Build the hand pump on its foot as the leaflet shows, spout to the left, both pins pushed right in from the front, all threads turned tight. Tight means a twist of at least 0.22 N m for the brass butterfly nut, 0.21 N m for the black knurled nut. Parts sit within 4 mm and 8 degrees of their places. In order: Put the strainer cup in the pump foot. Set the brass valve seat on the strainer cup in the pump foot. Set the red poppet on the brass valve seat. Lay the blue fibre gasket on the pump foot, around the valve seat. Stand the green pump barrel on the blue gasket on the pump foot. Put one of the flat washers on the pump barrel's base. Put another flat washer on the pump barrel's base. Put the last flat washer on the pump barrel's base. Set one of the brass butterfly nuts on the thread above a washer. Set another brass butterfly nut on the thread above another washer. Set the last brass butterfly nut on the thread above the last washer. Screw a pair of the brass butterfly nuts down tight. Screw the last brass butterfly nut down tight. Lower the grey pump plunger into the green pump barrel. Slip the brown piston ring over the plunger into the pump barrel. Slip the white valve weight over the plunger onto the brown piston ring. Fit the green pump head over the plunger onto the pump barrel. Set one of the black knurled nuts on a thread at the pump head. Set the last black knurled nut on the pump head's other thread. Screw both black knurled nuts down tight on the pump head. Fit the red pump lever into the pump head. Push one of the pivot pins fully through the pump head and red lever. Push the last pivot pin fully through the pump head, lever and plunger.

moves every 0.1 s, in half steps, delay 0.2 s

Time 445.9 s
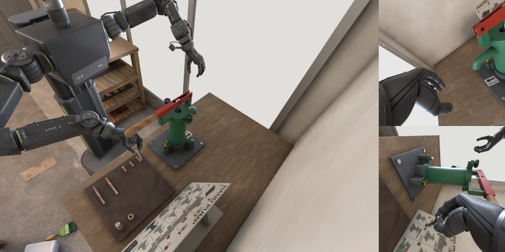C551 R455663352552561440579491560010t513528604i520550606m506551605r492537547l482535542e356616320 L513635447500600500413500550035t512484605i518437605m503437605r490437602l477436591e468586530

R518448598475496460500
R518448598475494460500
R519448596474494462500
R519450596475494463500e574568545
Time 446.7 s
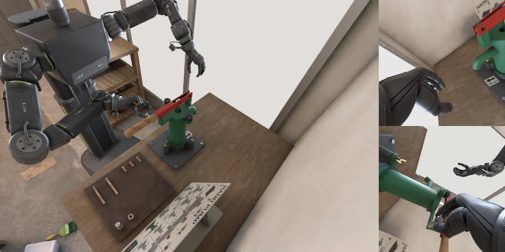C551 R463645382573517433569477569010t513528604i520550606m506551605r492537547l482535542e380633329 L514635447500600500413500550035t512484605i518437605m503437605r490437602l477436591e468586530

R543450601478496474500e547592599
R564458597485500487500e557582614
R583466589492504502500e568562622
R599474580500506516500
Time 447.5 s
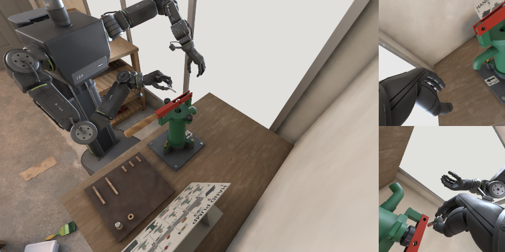C551 R485631413573496431567481572010t513527604i521549606m505550605r492537547l482535542e401657363 L514635447500600500413500550035t512484605i518437605m503437605r490437602l477436591e468586530

R519498488
hold
R498498499500500500500
hold
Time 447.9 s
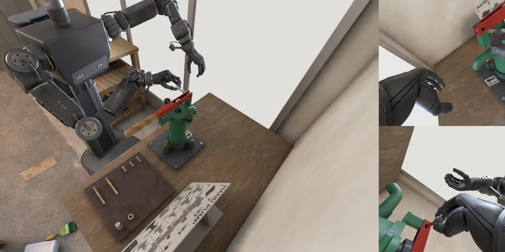C551 R493631412573500431568482572010t513527604i521549606m505550605r492537547l482535542e406654366 L514635447500600500413500550035t512484605i518437605m503437605r490437602l477436591e468586530

hold
hold
hold
R497500498
R495500497
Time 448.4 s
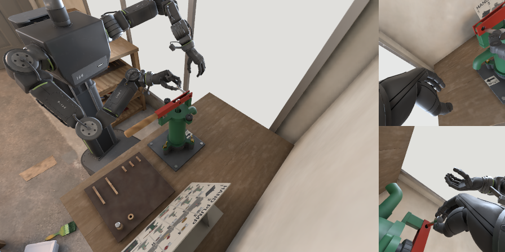C551 R493631412573500431568483572010t513527604i521549606m505550605r492537547l482535542e406654366 L514635447500600500413500550035t512484605i518437605m503437605r490437602l477436591e468586530

hold
hold
Rt501517494m500494497
R497498498
hold
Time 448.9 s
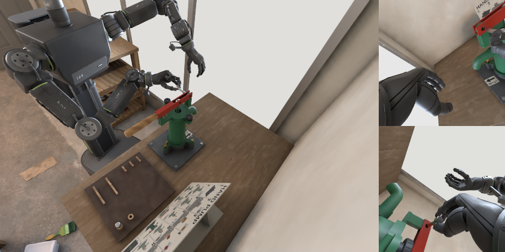C551 R493631412573500431568483572010t513527604i521549606m505550605r492537547l482535542e406654366 L514635447500600500413500550035t512484605i518437605m503437605r490437602l477436591e468586530

hold
R498500499499500497500
R499500502496500495500
R499502502494500494500
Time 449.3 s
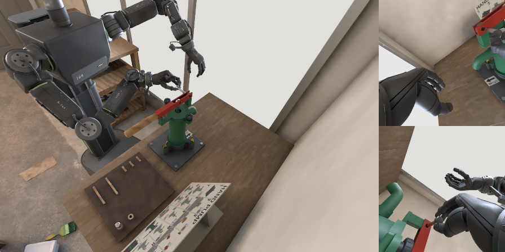C551 R493631412573500431568483572010t513528604i521549606m506550605r492537547l482535542e406654366 L514635447500600500413500550035t512484605i518437605m503437605r490437602l477436591e468586530

hold
R500498496
R506498490
R511498485
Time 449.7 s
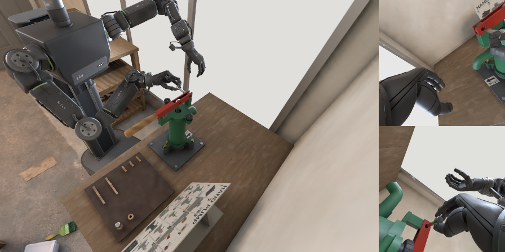C551 R493631412573497431567483572010t513528604i521549605m506551605r492537547l482535542e405654366 L514635447500600500413500550035t512484605i518437605m503437605r490437602l477436591e468586530

R512498484
R510498487
hold
hold
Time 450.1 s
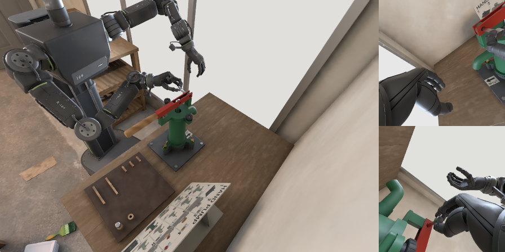C551 R495631411573496431567483572010t513528604i521549605m506551605r492537547l482535542e405654365 L514635447500600500413500550035t512484605i518437605m503437605r490437602l477436591e468586530

Rt503517494m499493497
hold
hold
R504498493
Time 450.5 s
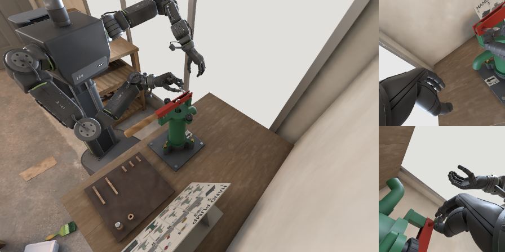C551 R496631410573496431567483572010t513528604i521549605m506551605r492537547l482535542e406653365 L514635447500600500413500550035t512484605i518437605m503437605r490437602l477436591e468586530

R510498487
R515498481i497489495
R515500481
R515500481
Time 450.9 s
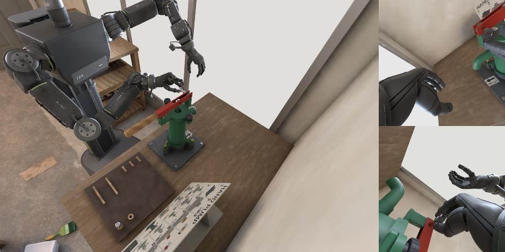C551 R497631409573496431567483572010t513528604i521549606m505550605r492537547l482535542e406653364 L514635447500600500413500550035t512484605i518437605m503437605r490437602l477436591e468586530

R515498481
hold
R504498493
hold
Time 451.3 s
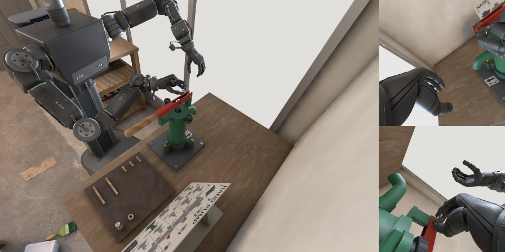C551 R500631406573496431567483572010t513528604i520549605m505550605r492537547l482535542e406652363 L514635447500600500413500550035t512484605i518437605m503437605r490437602l477436591e468586530

hold
hold
hold
Rt502510497i498493498m500496499
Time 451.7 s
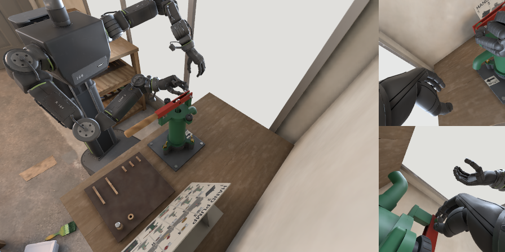C551 R501631405573496431567483572010t513528604i520549605m505550605r492537547l482535542e406652363 L514635447500600500413500550035t512484605i518437605m503437605r490437602l477436591e468586530

Rt500502500i500499500m500499500
Rt500499500i500501500m500501500
Rt500499500i500501500m500502500
Rt500498499i500502499
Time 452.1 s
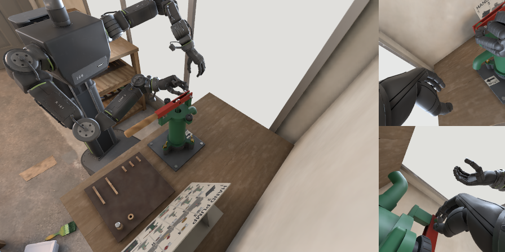C551 R501631405573496431567483572011t513527605i520550606m505551606r492537547l482535542e406652363 L514635447500600500413500550035t512484605i518437605m503437605r490437602l477436591e468586530

Rm500502500
hold
Ri500501500
R492498502i500501501r500498502l500499503
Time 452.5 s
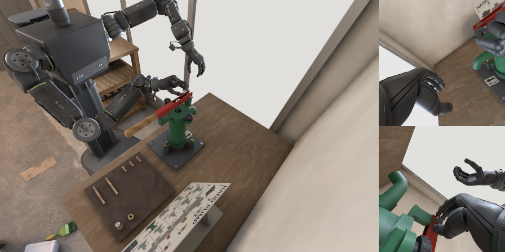C551 R501631405573496431567483572015t513525604i521552605m505553606r492537547l482535542e406652363 L514635447500600500413500550035t512484605i518437605m503437605r490437602l477436591e468586530

R484498512i499501501r500499503l500499502e502500501
R481498521m500501500r500499504l501498505e505500507
R491494527t500500501i499501500r500499503l500499502
R505492524r500498504l501498503
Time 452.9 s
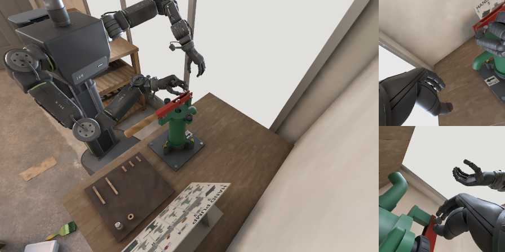C551 R500631406573496431567483572017t513524604i520553606m505553605r492535549l482534544e406652363 L514635447500600500413500550035t512484605i518437605m503437605r490437602l477436591e468586530

R511494513l500499502
R511496502r500499504l501499502
R508498493r500500502
R506498490l500500501
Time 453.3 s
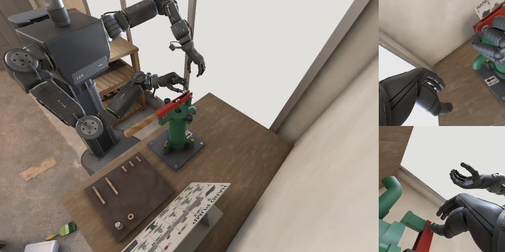C551 R501630410573496431567483572018t513524605i520554605m505554605r492533553l482532548e408651366 L514635447500600500413500550035t512484605i518437605m503437605r490437602l477436591e468586530

hold
hold
Rl500501501
hold
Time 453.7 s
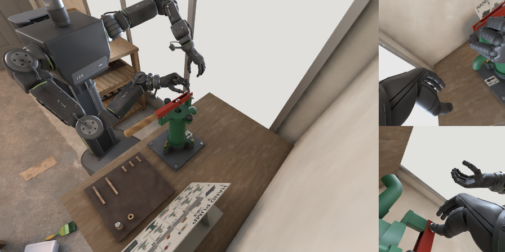C551 R502630408573496431567483572018t513524605i520554605m505554605r492533555l482532549e408651365 L513635447500600500413500550035t512484605i518437605m503437605r490437602l477436591e468586530

hold
R478498510
R458496517
R430494497504502500500
R414490462506504501500
R401492427511504502500e435514433
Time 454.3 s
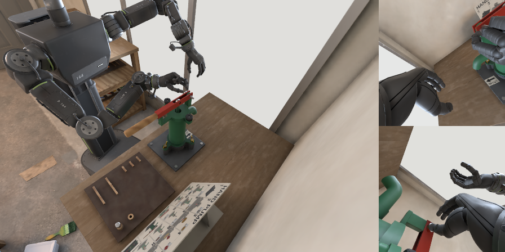C551 R501630409573496432567483572018t513524605i520554605m505554605r492533555l482533550e408652366 L514635447500600500413500550035t512484605i518437605m503437605r490437602l477436591e468586530

R398494409514506504500e422508418
R400508401519508507500e409512425
R407520398523510509500e395530446
R417540397529514510500
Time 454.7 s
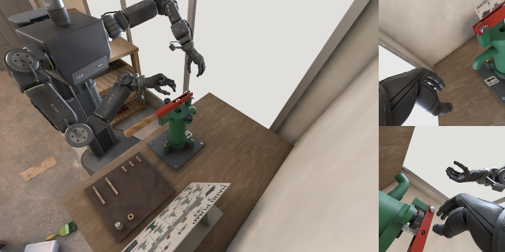C551 R487629403572500431568480571018t513524605i520554605m505554605r492533555l482533550e398655356 L513635447500600500413500550035t512484605i518437605m503437605r490437602l477436591e468586530

R426554395534516513500
R434564395538518515500
R438570395539518516500
R441572394542520515500
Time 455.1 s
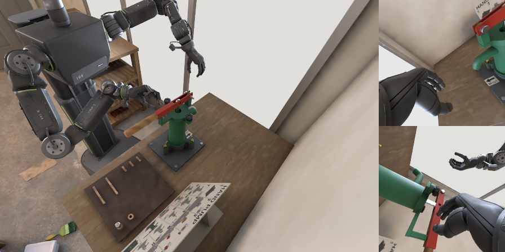C551 R472634387568514428573474564018t513524605i520554605m505554605r492533555l482533550e380659347 L513635447500600500413500550035t512484605i518437605m503437605r490437602l477436591e468586530

R441572394542520515500
R441570394542520515500e398466460
R442570397539518516500e401454459
R443570395541518517500e406444459
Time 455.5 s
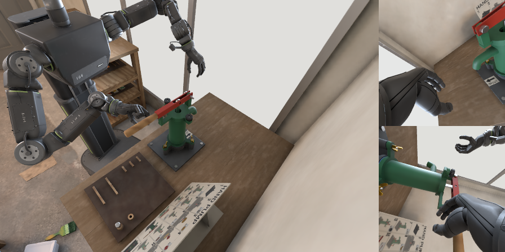C551 R460648367557539428582467547018t513524605i520554605m505554605r492533555l482533550e361658341 L513635447500600500413500550035t512484605i518437605m503437605r490437602l477436591e468586530

R445570395541518517500
R451566393541518517500
R459562391541518517500
R468556391542516519500
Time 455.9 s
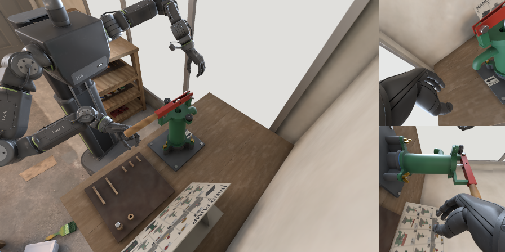C551 R451661350546561435589466530018t513524605i520554605m505554605r492533555l482533550e345650334 L513635447500600500413500550035t512484605i518437605m503437605r490437602l477436591e468586530

R475550391542516519500
R482544391542516519500
R488540389542516519500
R495534389541514521500
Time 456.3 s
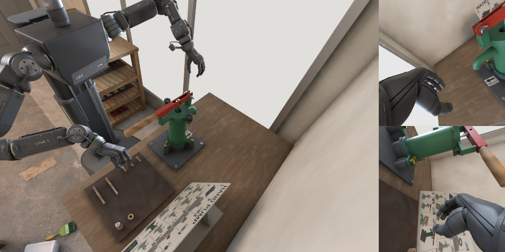C551 R445671334534577446594469516018t513524605i520554605m505554605r492533555l482533550e336639330 L513635447500600500413500550035t512484605i518437605m503437605r490437602l477436591e468586530

R502532388541514521500
R507528388542514519500
R508528389542514519500
R508528389542514519500
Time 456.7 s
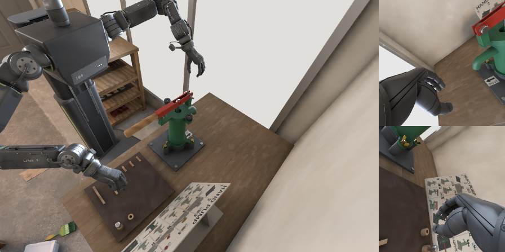C551 R443679313518592467598481500018t513524605i520554605m505554605r492533555l482533550e338633327 L513635447500600500413500550035t512484605i518437605m503437605r490437602l477436591e468586530

R509530397540512518500
R507540416533510515500
R505550443524506511500
R501542470512504507500
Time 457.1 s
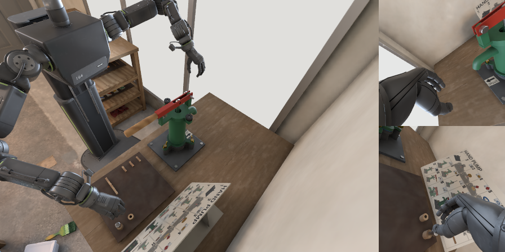C551 R444685295505599489599493488018t513524605i520554605m505554605r492533555l482533550e349634325 L513635447500600500413500550035t512484605i518437605m503437605r490437602l477436591e468586530

hold
hold
hold
R499500502
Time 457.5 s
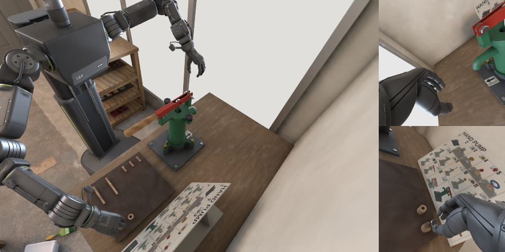C551 R444691287500600500599500485018t513524605i520554605m505554605r492533555l482533550e358637326 L513635447500600500413500550035t512484605i518437605m503437605r490437602l477436591e468586530

hold
hold
R499510502t500495500i500505500m500505500
R497520501t500494500i500506500m500506500
